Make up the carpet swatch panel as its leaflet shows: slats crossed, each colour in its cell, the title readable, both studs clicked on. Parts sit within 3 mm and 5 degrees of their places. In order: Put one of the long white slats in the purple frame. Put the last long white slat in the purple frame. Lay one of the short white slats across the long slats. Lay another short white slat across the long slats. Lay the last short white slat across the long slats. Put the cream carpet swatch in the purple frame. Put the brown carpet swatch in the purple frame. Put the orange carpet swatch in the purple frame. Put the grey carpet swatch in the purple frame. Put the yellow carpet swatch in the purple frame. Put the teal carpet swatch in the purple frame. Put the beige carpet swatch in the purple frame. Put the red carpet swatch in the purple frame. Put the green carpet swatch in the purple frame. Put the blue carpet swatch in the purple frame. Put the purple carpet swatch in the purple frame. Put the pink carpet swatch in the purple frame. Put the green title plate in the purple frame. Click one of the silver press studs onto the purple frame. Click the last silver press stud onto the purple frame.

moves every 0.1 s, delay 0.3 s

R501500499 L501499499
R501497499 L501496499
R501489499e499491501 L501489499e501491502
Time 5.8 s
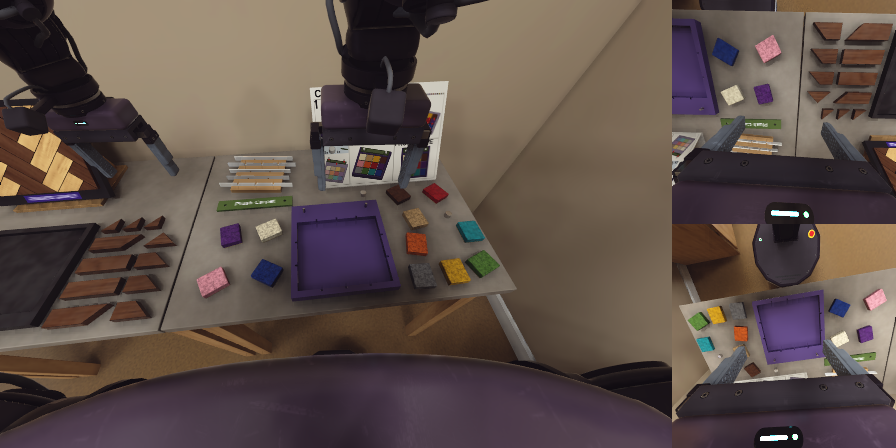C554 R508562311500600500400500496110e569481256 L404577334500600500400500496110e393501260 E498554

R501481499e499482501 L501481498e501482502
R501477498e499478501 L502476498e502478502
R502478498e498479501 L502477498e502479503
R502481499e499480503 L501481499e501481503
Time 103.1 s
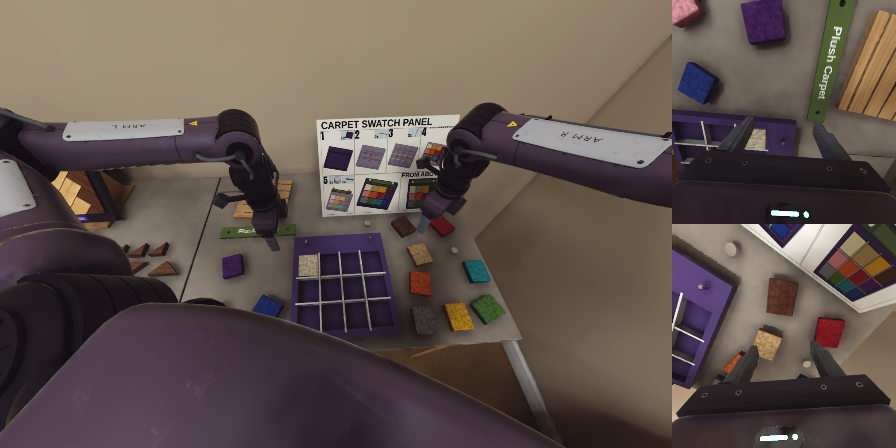C555 R563631343500600500578500563074e589537277 L456631335501600500493500600085e391545304 E522555

R496509504501504500500 L467496524
R501509500 L473497519
R502507498 L481497514
R501505498 L489498508
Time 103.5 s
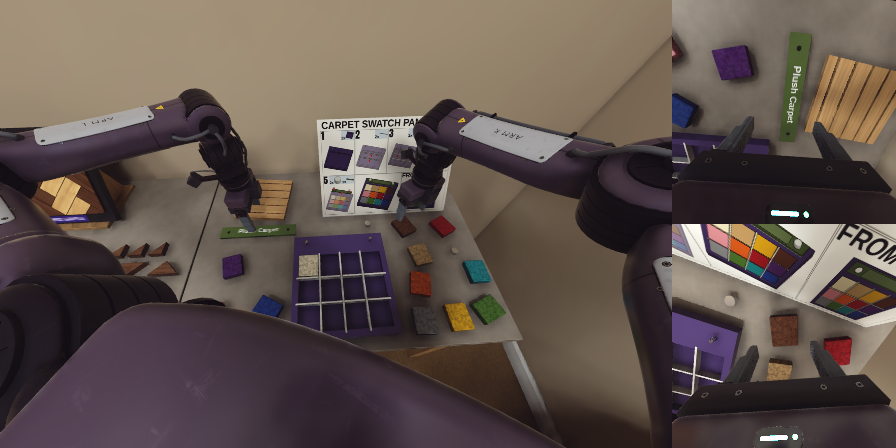C555 R553635353500600500588500547074e575543285 L438629348501600500493500600085e386548298 E522555

R500504498 L495499503
R500502498
hold
hold
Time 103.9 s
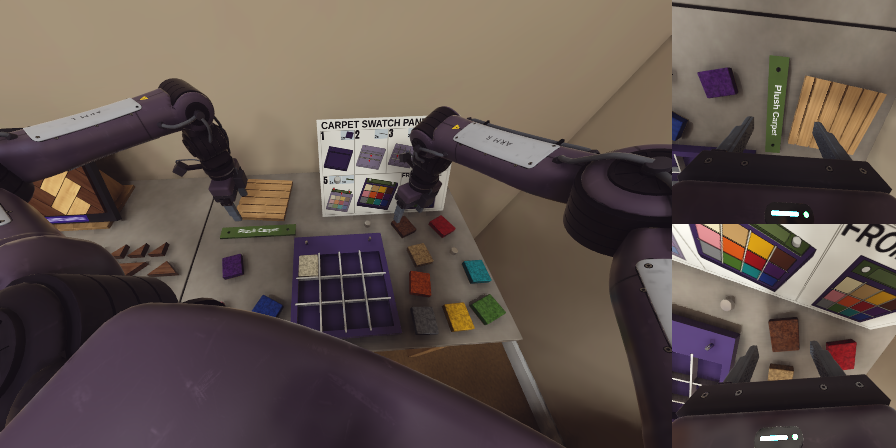C555 R553639354500600500589500546074e574545285 L429629355500600500493500600085e385548297 E522555

hold
hold
R501499497
R502499497
hold
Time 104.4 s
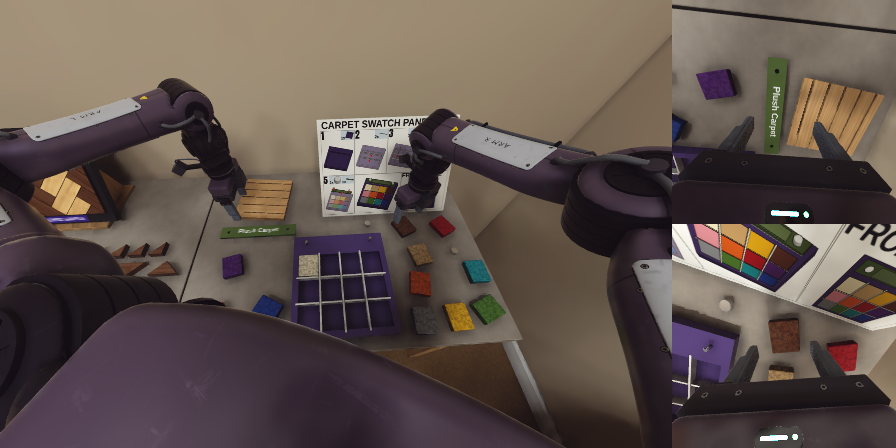C555 R553640354500600500589500546074e574546285 L428629355500600500493500600085e385548297 E522555

hold
hold
R501506498
R501514498
R501522499
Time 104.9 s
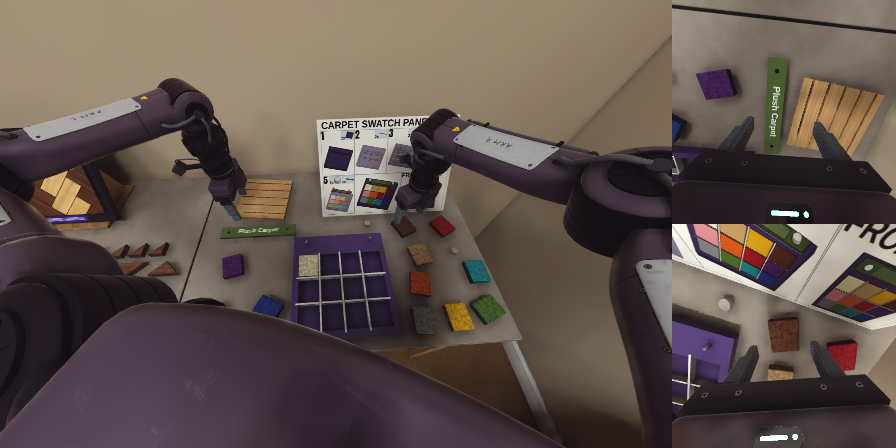C555 R554639354500600500589500546074e574546285 L428629355500600500493500600085e385548297 E522555

R501525499
R501520498
R501513498
R500506498 L501498498
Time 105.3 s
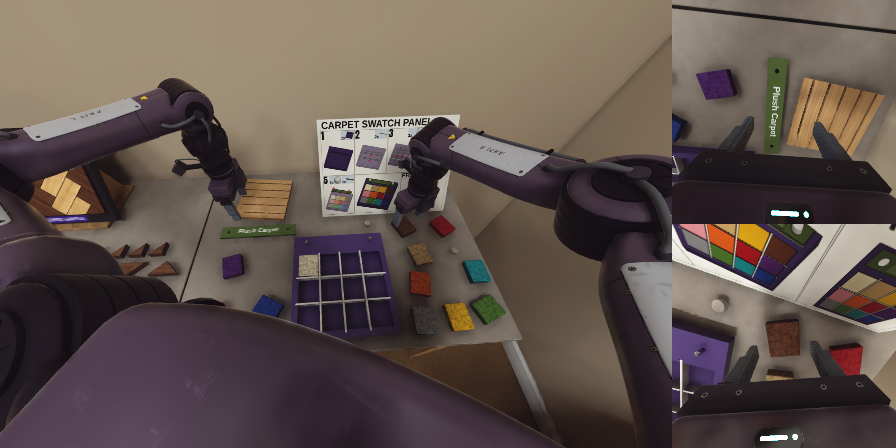C555 R554645354500600500589500546074e573549286 L428629355500600500493500600085e385548297 E522555

R500501498
hold
R500499498500500500467
hold
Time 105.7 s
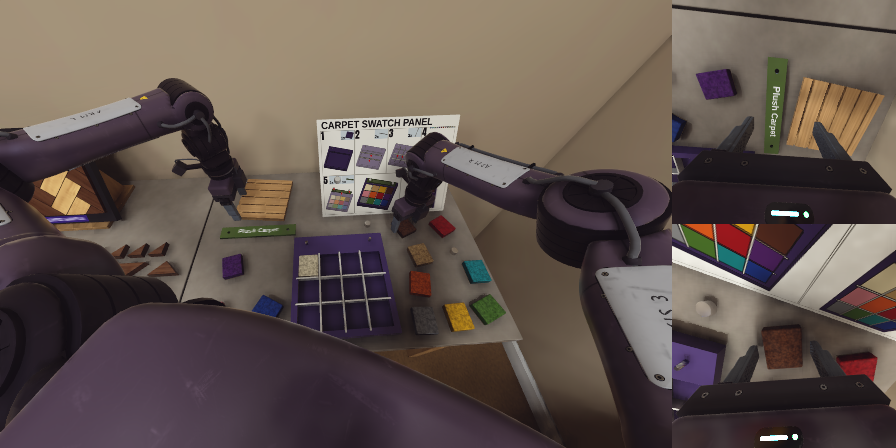C555 R554652354500600500589500546074e572554286 L428629355500600500493500600085e385548297 E522555

hold
R501499497
hold
hold
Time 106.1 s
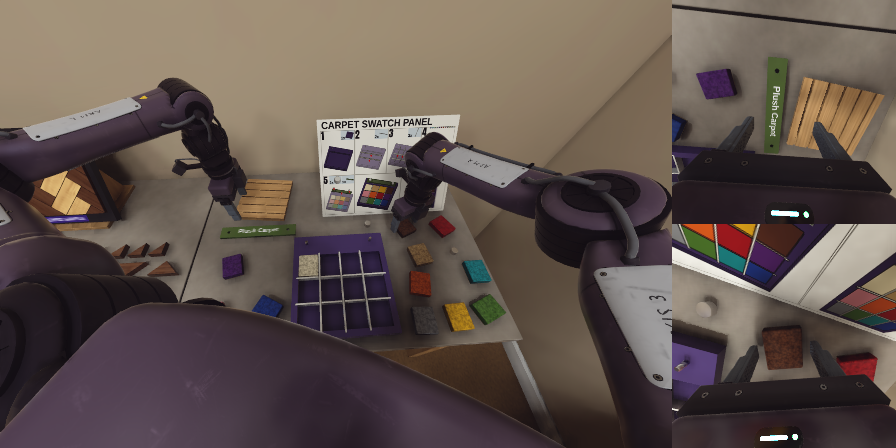C555 R554652354500600500589500546067e571554286 L429629355500600500493500600085e385548297 E522555

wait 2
R500490498
R498481496501502500500
R490474487502506500500
R482472476502510500500
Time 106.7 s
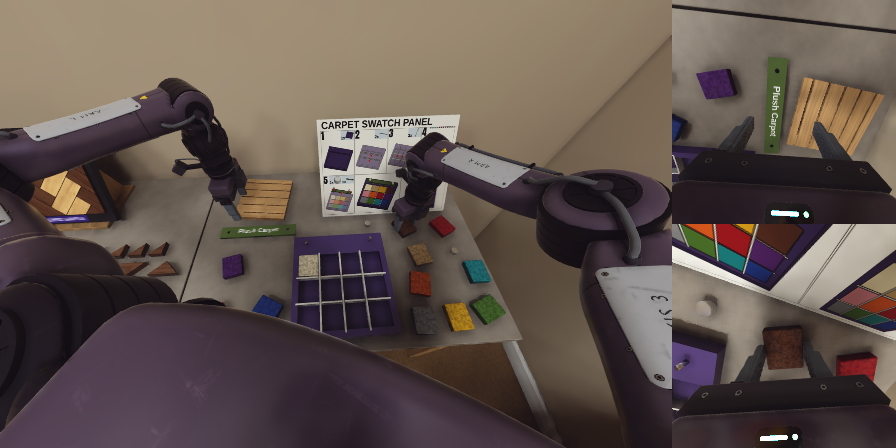C555 R554652354500600500589500546053e572554286 L429629355500600500493500600085e385548297 E522555

R474476468502511499500
R469483464502511499500e509487495
R467490463502512499500e502486497 Le502495503
R467494463502512499500e497491500
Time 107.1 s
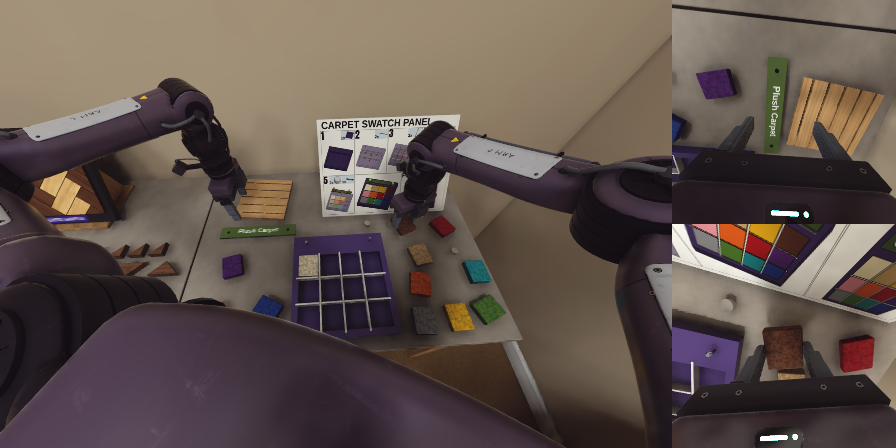C555 R549642349501600503592498538053e579546283 L429629355500600500493500600085e385548297 E522555

R468498464502511499500e492491502
R471501466502510499500e488494504
R477504473501509499500e488500505
R485507481501507499500
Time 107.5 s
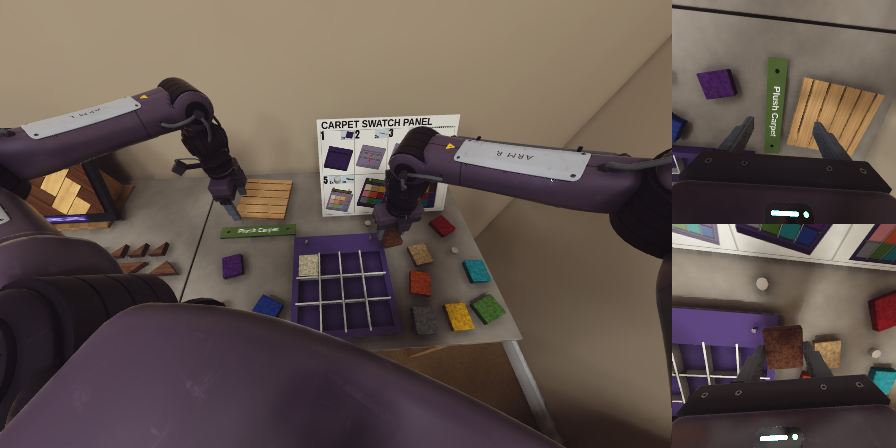C555 R535637333504600506598495521053e583541282 L429628355500600500493500600085e385547297 E522555

R492509489
R498510496
R501508499
R501506499
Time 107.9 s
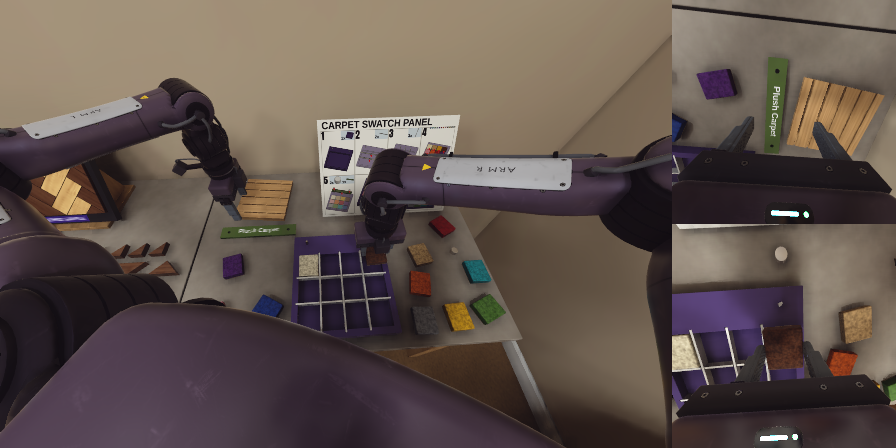C555 R525639322507599508599493508053e579540283 L429629355500600500493500600085e386547297 E522555

R501504499
R500502499
hold
R501500498
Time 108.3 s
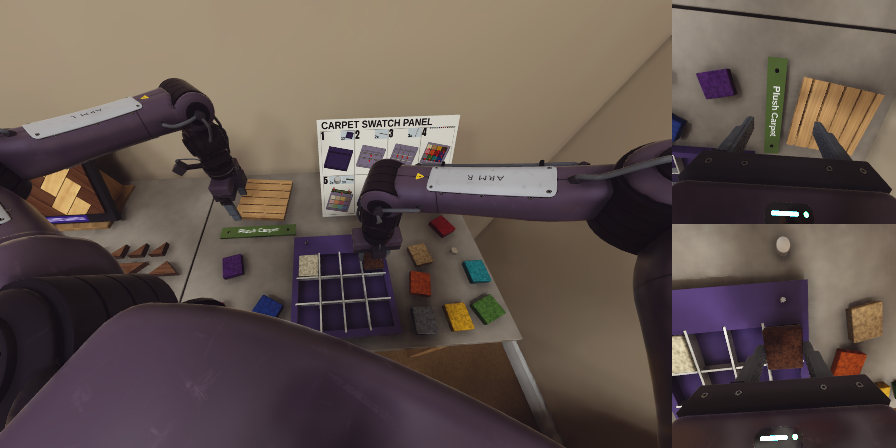C555 R524643321506599508600493507053e578542284 L429629355500600500493500600085e385547297 E522555

hold
hold
R500499499
hold
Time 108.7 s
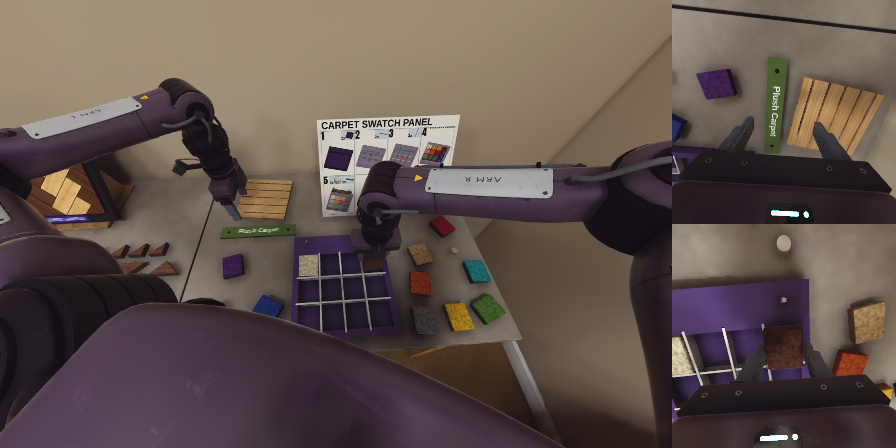C555 R524644321507599508599493507053e578543284 L429629355500600500493500600085e386547297 E522555

hold
R500499500
hold
hold
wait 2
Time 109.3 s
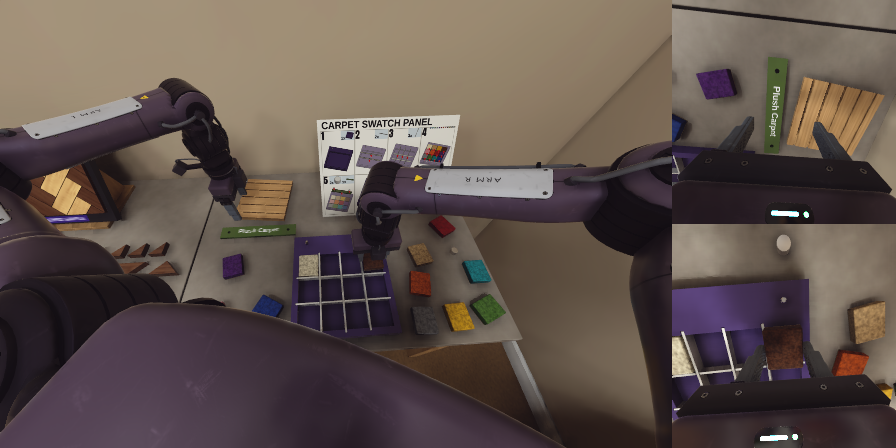C555 R524644321506599508599493507053e578543284 L429629355500600500493500600085e386547297 E522555

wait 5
R501499498
hold
hold
hold
R501501498
R502502497500501500500
R502503496
R501502497
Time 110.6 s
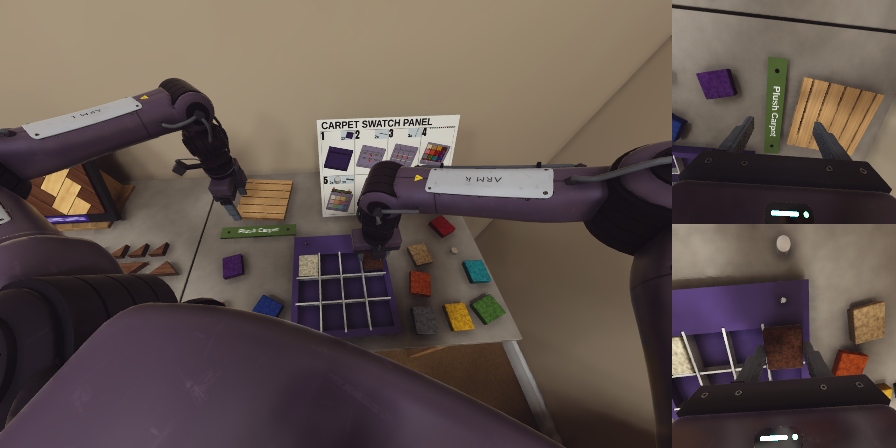C555 R524644321506599508599493507053e578543284 L429629355500600500493500600085e386547297 E522555

R499501497
R498501496
R498501496
R499502497499500500500
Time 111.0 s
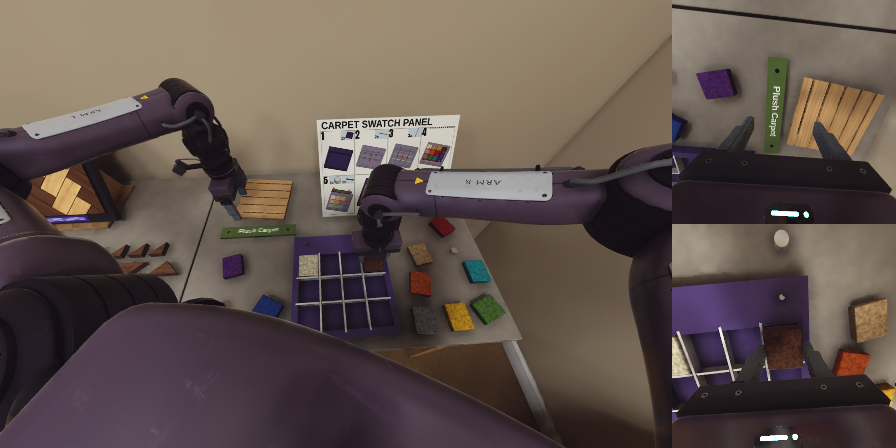C555 R524645320507600507600493506053e578543284 L429629355500600500493500600085e385547297 E522555

R500504498498500501500
R501505498497500503500
R501505498497500504500
R501505499496500503500
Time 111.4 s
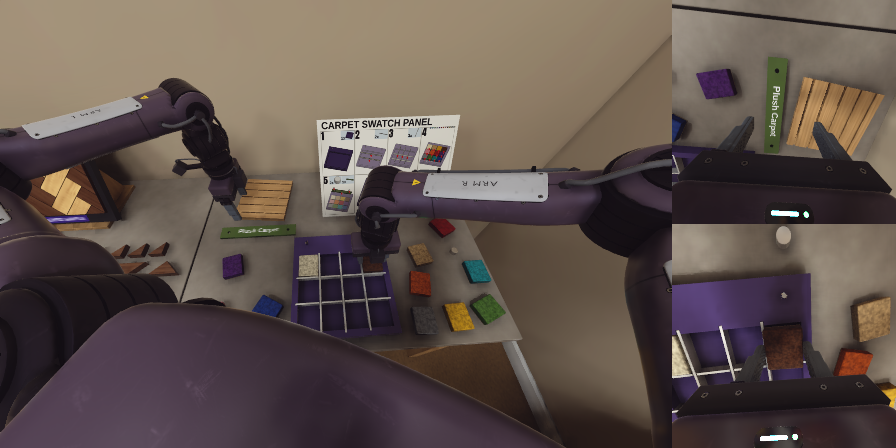C555 R523646320507600507600493506053e578544284 L429629355500600500493500600085e385547297 E522555

R502505499496500503500
R502503499498500502500
R501501499499500501500
hold
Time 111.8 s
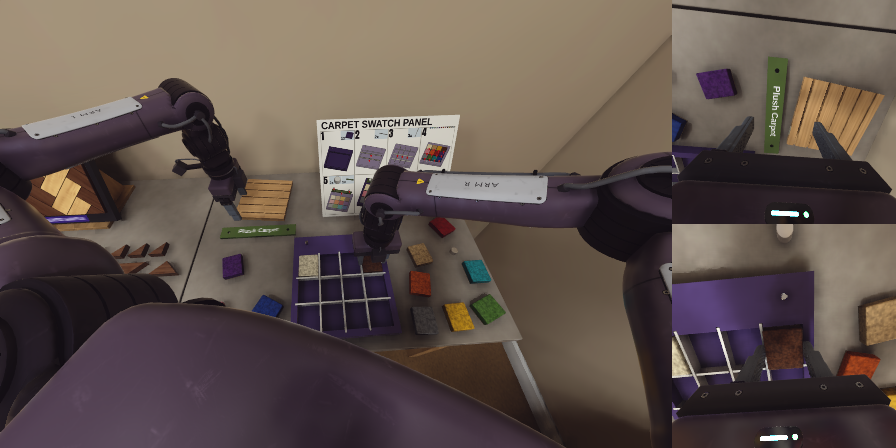C555 R524648320502600501600498507053e579546284 L429629355500600500493500600085e385547297 E522555

hold
R501499499500500500515
R501499499500500500508
hold
hold
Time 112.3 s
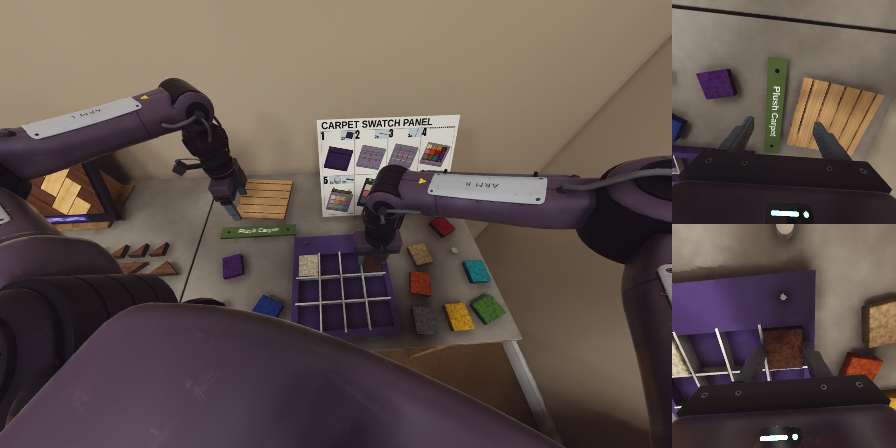C555 R524649320500600500600500507053e579547284 L429629355500600500493500600085e385547297 E522555

hold
R501491498
R502481497500501500500
R513474493501504500500
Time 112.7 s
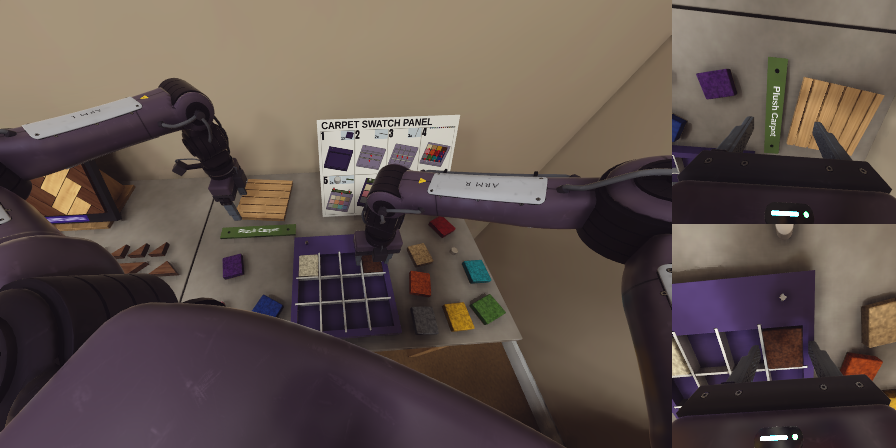C555 R524649320500600500600500507065e579547284 L429629355500600500493500600085e385547297 E522555

R527470488501508500512
R540475483500509500500
R546485479499509500500e536483474
R547493478500509500500e532481472
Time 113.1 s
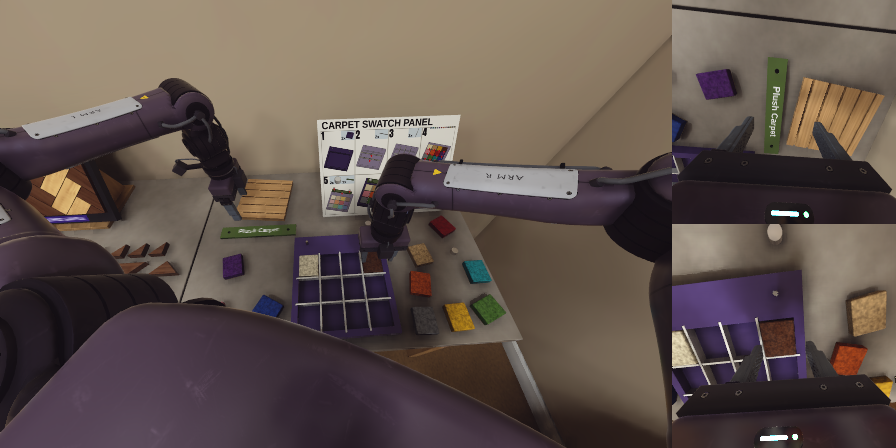C555 R528640318500600500600500503061e583543281 L429629355500600500493500600085e386547297 E522555

R544497480500508500500e530489472
R536502484499507500500e525499477
R526506488499505500500e517503484
R514509493500503500500e506503494
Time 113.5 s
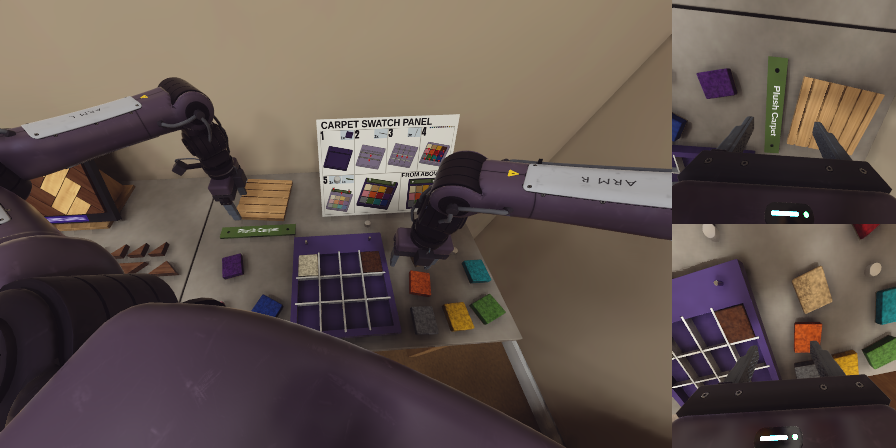C555 R547634310500600501599500489073e599535270 L429628355500600500493500600085e385547297 E522555

R504509497e500504501
R501508498e499506503
R500506499
R500504499
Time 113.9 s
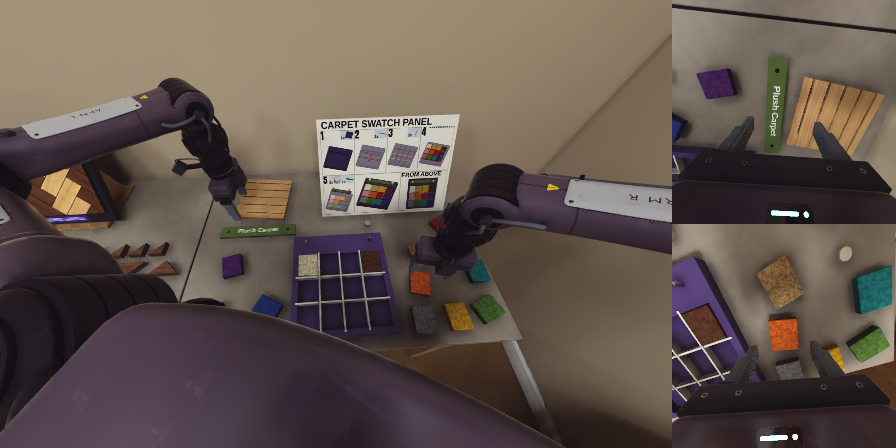C555 R557637306500600500598500482073e607535262 L428628355500600500493500600085e385547297 E522555

R501503499
hold
hold
hold
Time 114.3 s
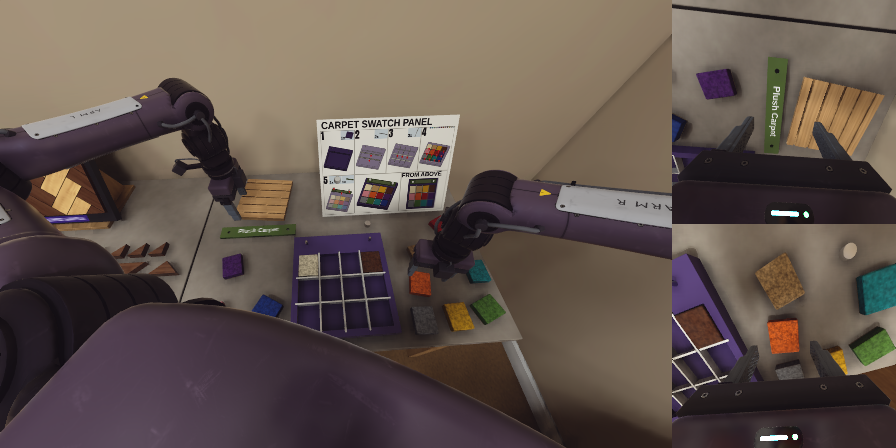C555 R557640306500600500598500482073e607537263 L428629355500600500493500600085e385547297 E522555

R500506498
R500514497
R500521498500499500500
R500524499
R501520498
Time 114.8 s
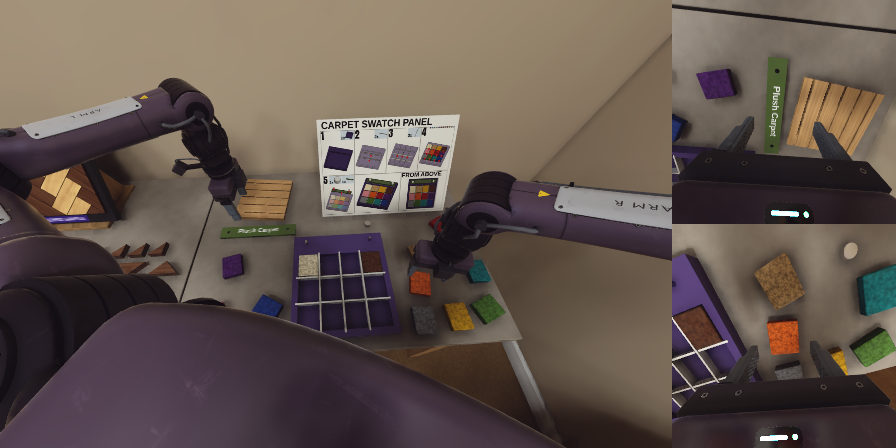C555 R557641306500600500598500482073e607538263 L428629355500600500493500600085e385547297 E522555

R501513498
R500506498
hold
hold
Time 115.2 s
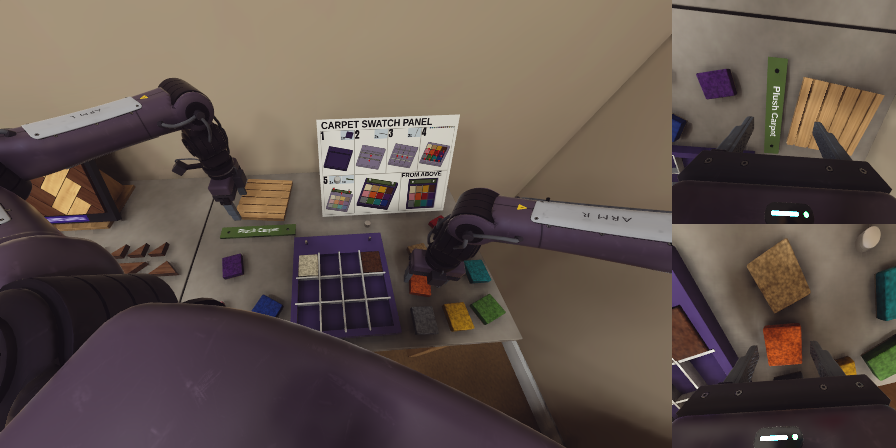C555 R557651306500600500599500483073e606543265 L428629355500600500493500600085e385547297 E522555

R501499499500500500468
hold
hold
hold
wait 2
